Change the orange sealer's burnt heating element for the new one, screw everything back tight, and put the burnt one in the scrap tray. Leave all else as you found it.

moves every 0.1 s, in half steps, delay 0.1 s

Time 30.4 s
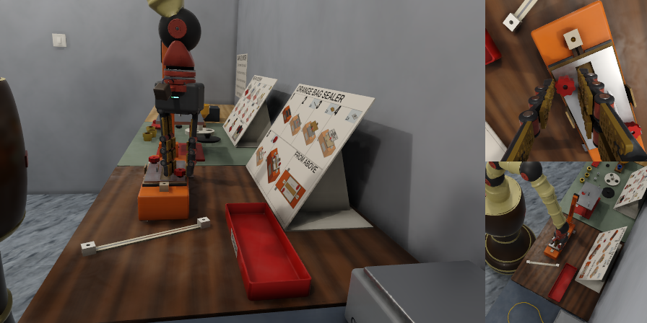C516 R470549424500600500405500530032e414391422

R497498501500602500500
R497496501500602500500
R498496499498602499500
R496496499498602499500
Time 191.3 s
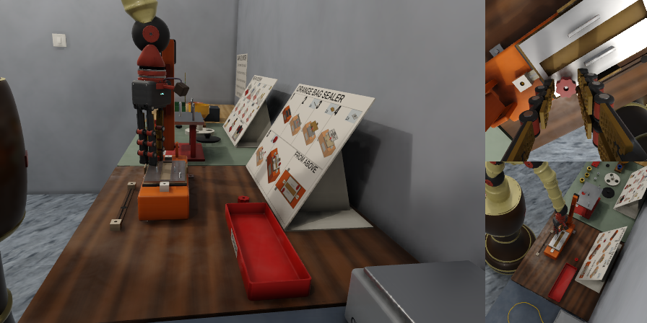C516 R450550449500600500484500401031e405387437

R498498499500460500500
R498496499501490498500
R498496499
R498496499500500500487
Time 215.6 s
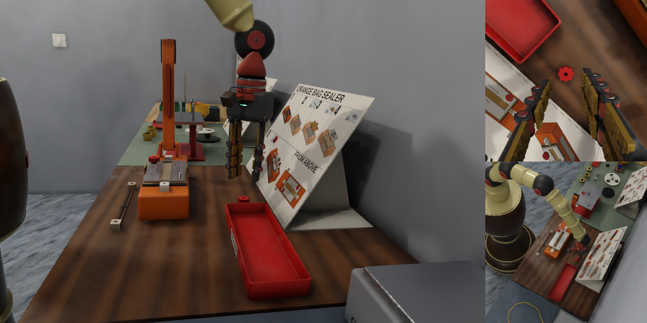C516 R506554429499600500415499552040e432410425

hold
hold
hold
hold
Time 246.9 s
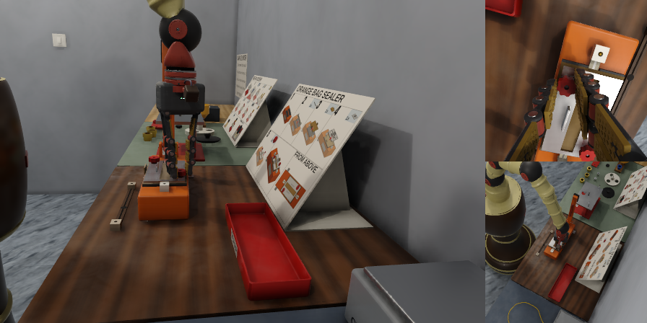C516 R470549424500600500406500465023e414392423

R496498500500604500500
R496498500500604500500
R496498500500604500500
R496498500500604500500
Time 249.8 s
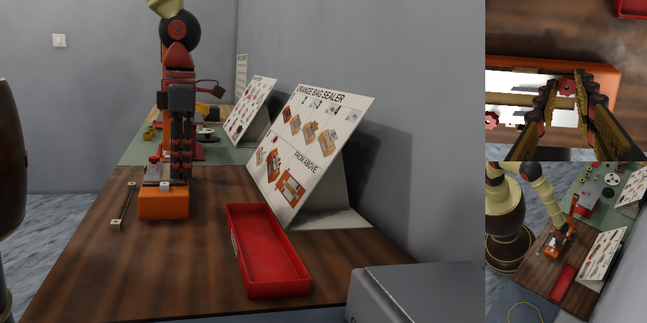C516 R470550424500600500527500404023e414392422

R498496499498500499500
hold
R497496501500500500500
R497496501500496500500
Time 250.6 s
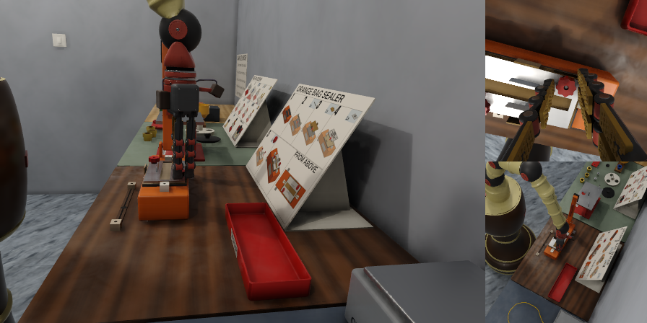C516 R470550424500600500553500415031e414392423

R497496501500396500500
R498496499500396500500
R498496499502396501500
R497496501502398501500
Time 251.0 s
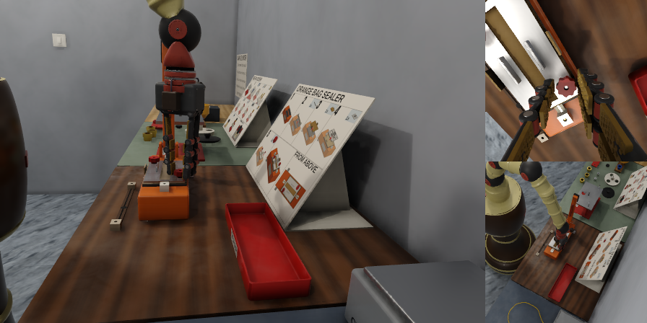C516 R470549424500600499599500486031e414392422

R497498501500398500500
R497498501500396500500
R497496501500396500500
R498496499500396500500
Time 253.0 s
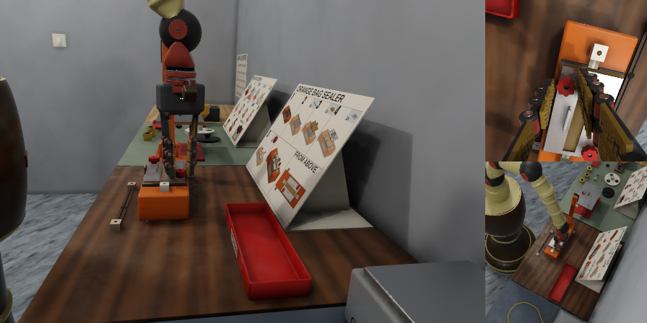C516 R470550424500600499418500442031e414392423

R496496500500432500500
R497496501500472500500
hold
R497498501500500500479
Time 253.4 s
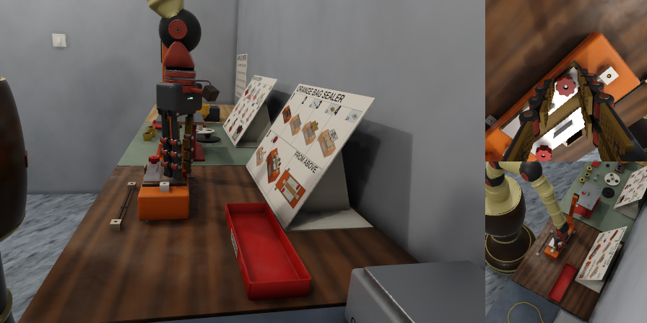C516 R470549424500600499448500415031e414391423

hold
hold
hold
hold
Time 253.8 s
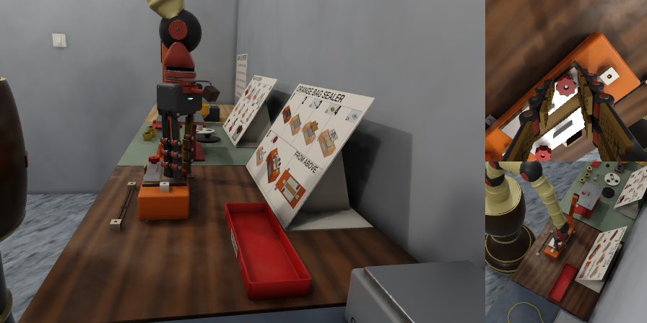C516 R470550424500600499448499415031e414392423

hold
hold
hold
hold
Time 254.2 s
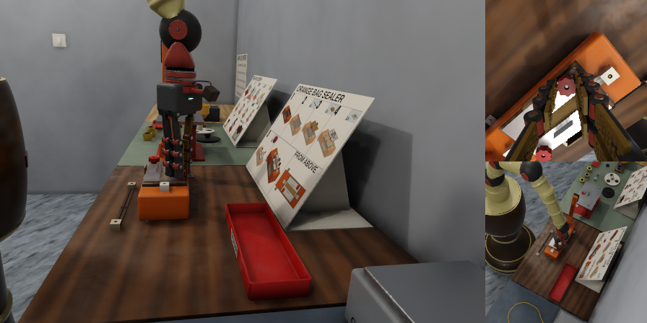C516 R470550424500600499448500415023e414392423

hold
R498496499500504500500
R498496499500536500500
R498496499500576500500
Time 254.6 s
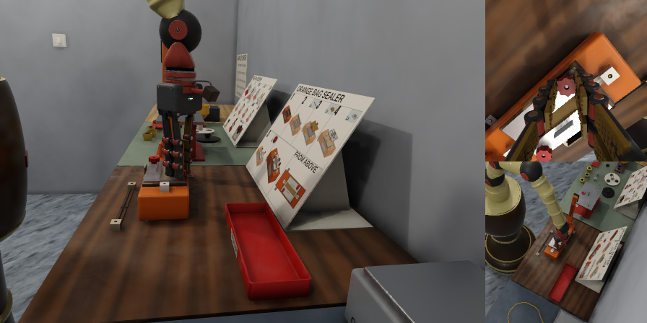C516 R470550424500600500444500417023e414392423

R498496499500598500500
R496496499500604500500
R496496499498604499500
R496496499498604499500
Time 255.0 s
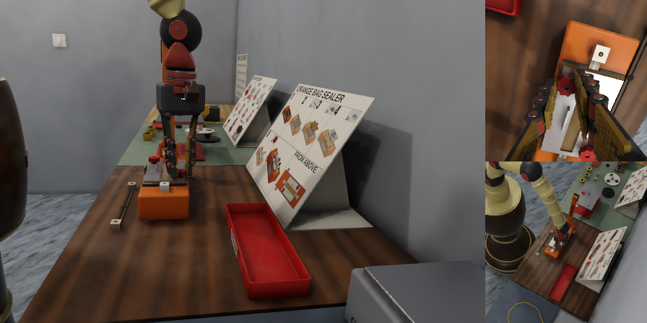C516 R470550424500600500406500465023e414392422

R496496500500606500500
R496496500500606500500
R496496500498604499500
R496496500498604499500
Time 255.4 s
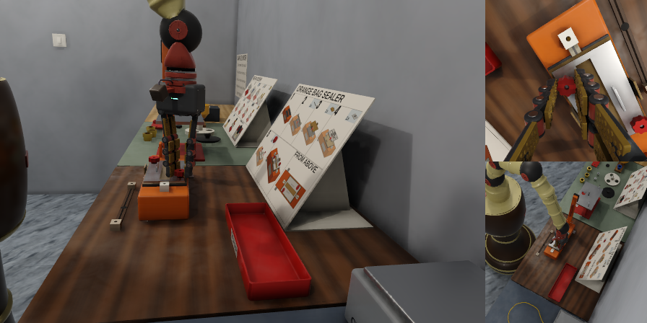C516 R470550424500600500413500550023e414392422

R496496500500604500500
R496496500500604500500
R496496500498606499500
R495496502498606499500
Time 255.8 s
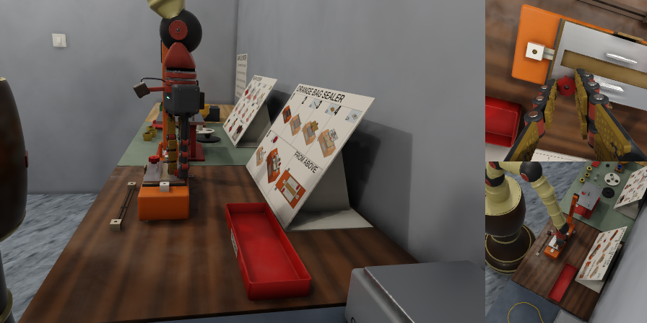C516 R470550424500600500473500596023e414392422

R495496502498604499500
R497496503500604500500
R497496503500604500500
R497496503500604500500
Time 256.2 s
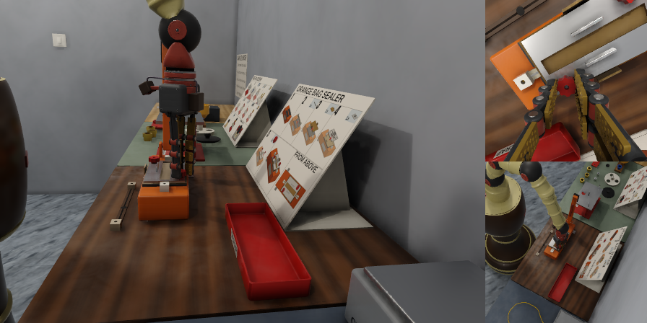C516 R470550424500600500549500587023e414392422

R497496503500604500500
R497496503500604500500
R499496504500606500500
R499496502500606500500
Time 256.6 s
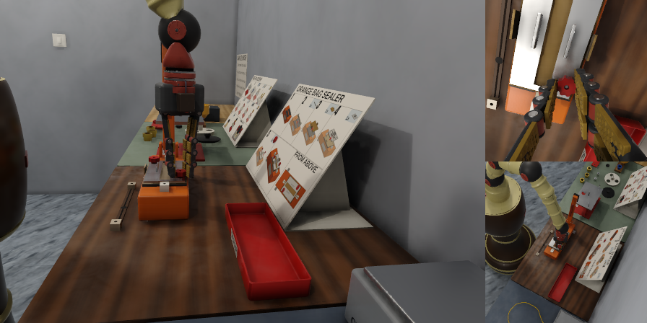C516 R470550424500600500596500528023e414392422

R499496502500604500500
R499496502500602500500
R499496502500594500500
R499496502500580500500
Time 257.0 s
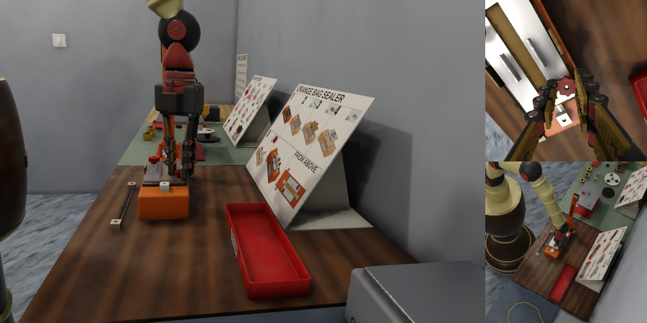C516 R470550424500600500592500461023e414392422

R499496502500566500500
R499496502500554500500
R499496502500544500500
R500496500500536500500
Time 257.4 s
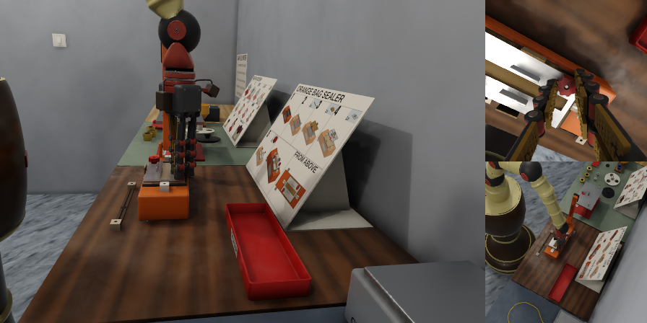C516 R470550424500600500558500419023e414392422

R500496500500532500500
R500496500500532500500
R500496500500530500500
R498496499498528499500
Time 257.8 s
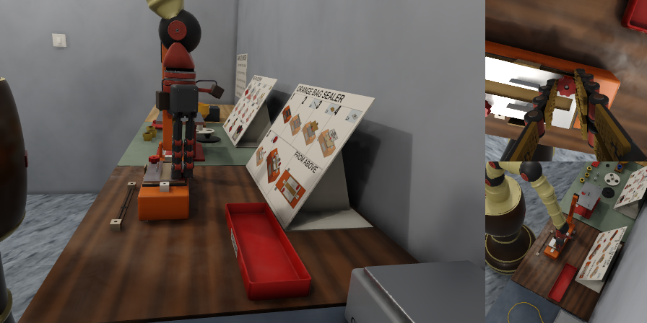C516 R470550424500600500537500407023e414392422

R498496499498520499500
hold
hold
R498496499501502498514
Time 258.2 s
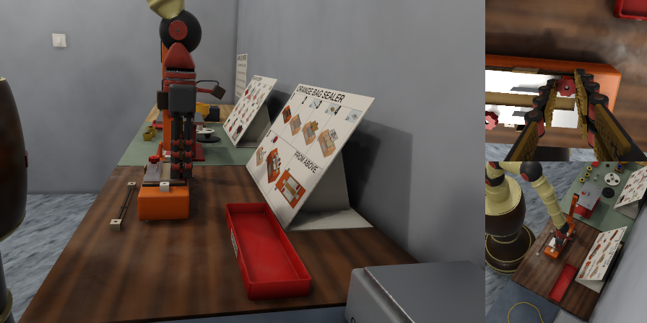C516 R470550424500600500527500404023e414392423

R498496499501500498510
R498496499500500500500
hold
hold
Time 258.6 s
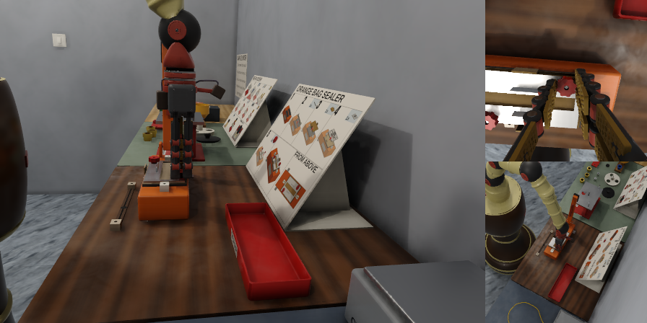C516 R470550424500600500527500404031e414392422

hold
R497494501
R497482501
R497468501500498500500
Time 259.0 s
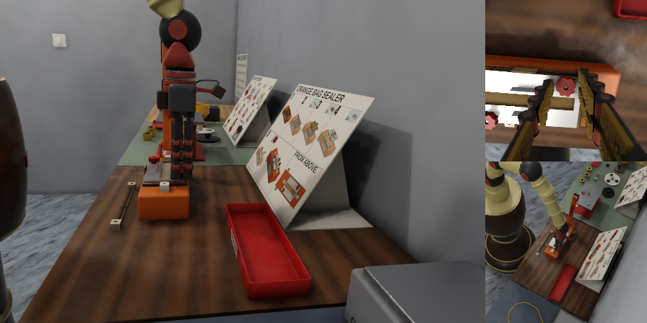C516 R470549424500600500527500404033e414392422

R489460511500476500500
R478462521500446500500
R475474529500424500500
R472486532500414500500
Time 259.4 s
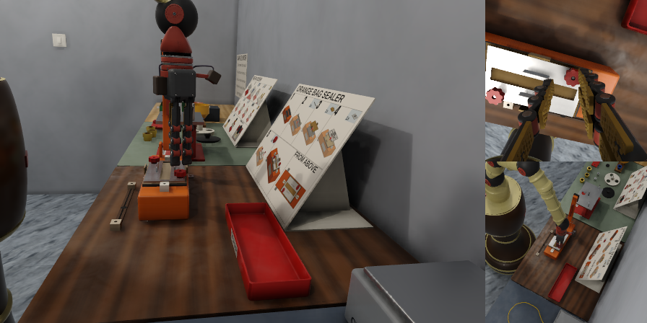C516 R468542427501600500552499415033e409386424

R472492532500412500500
R471492534499410502500
R472492532499410502500
R472494532502410501500
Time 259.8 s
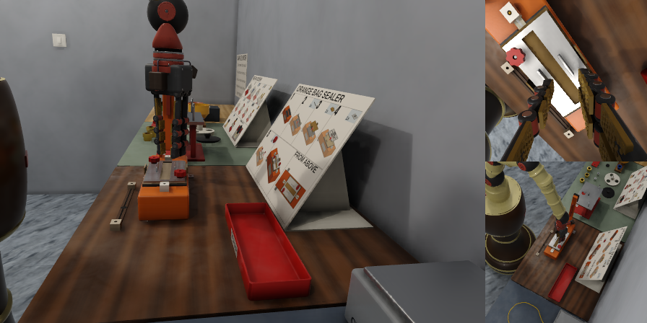C516 R462541434500600499594499466033e405384427

R472492532502410501500
R474492533502410501500
R471492534499412502500
R471494534500412500500
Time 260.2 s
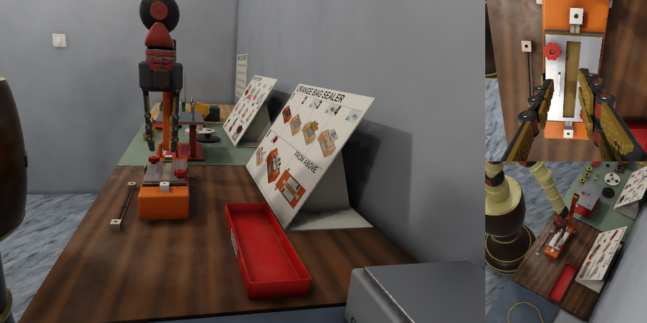C516 R456540441500600500595500532033e402382431

R475492531502414501500
R474494526501420503500
R481494520500438500500
R488496514500458500500
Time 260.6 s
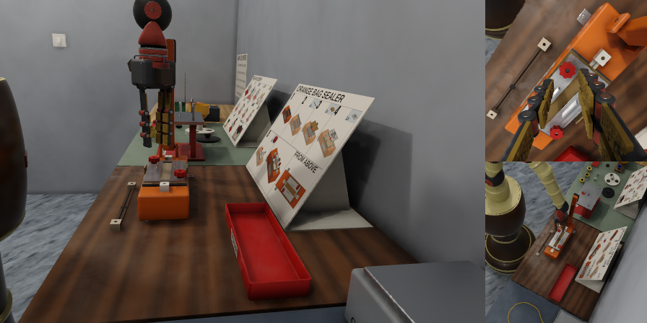C516 R451539448501600499555500583033e398380435

R493496508502478501500
hold
hold
hold
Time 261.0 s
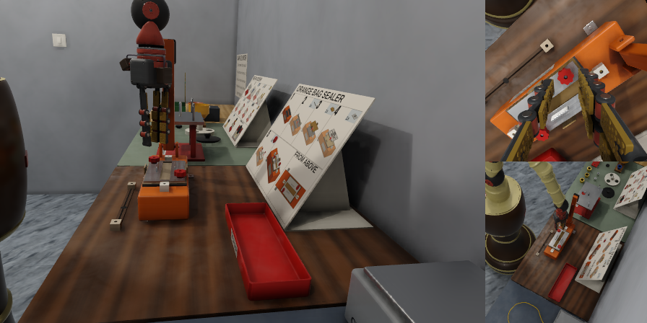C516 R450539449500600500547500589033e398380436

hold
hold
R499496497
hold
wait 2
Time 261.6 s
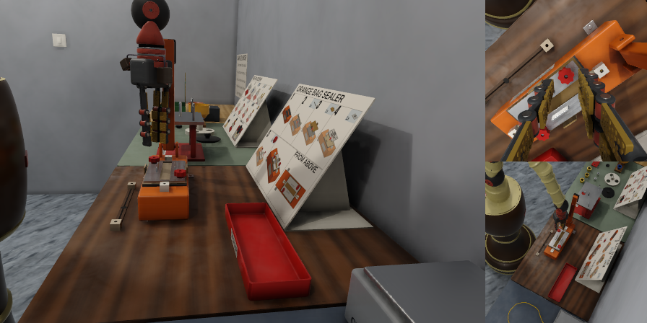C516 R450539449500600500547500588033e398379435

R498512499
R498528499
R498538499
R501536498
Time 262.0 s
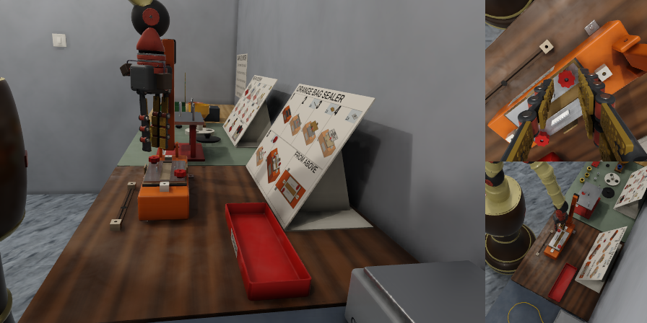C516 R450543449500600500547500588033e400382436

R499530497
R496524499
R498512499
hold
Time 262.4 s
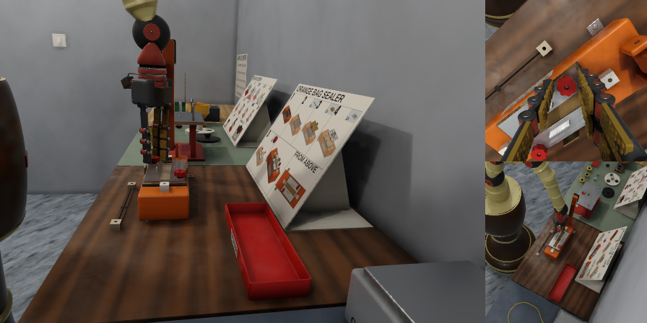C516 R450550449500600500547500588033e405387437

R498496499
R498496499500500500477
R498498499
hold
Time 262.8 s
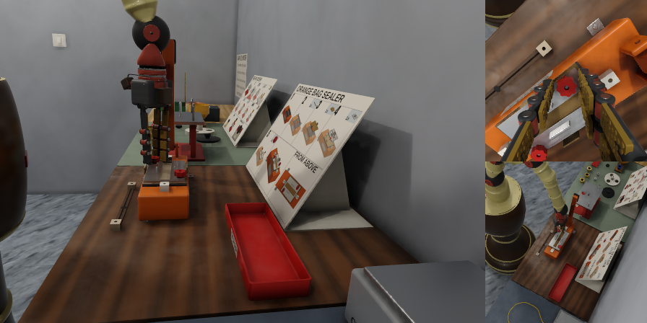C516 R450550449500600500547500588033e405387437

hold
hold
hold
hold
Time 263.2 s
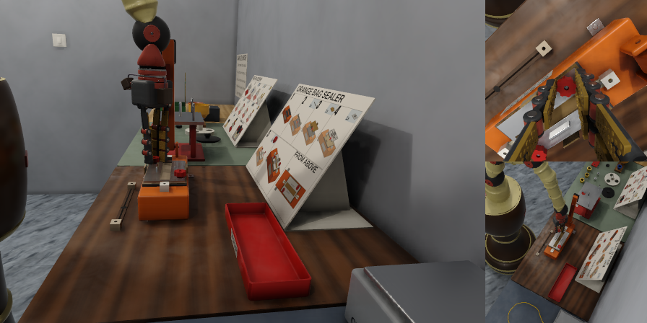C516 R450550449500600500547500588024e405387437

hold
hold
hold
hold
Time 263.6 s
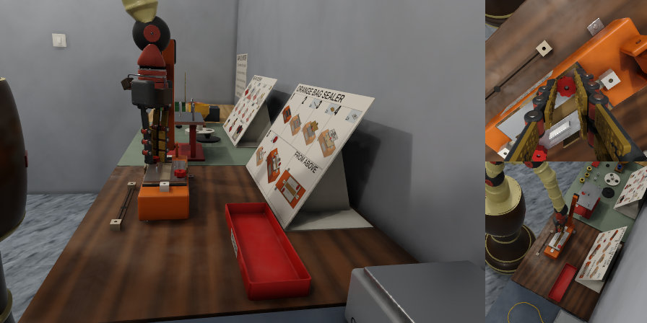C516 R450550449500600500547500588023e405387437

hold
R500496500500510500500
R500496500500520500500
R500496500500526500500
R500496500500528500500
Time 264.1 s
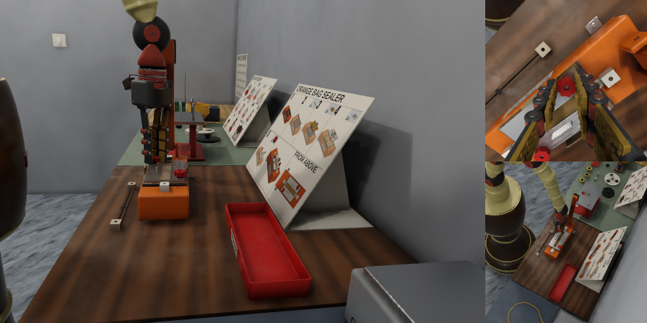C516 R450550449500600500555500584023e405387437

R500496500500526500500
R500496500500526500500
R500496500500524500500
R500496500500522500500
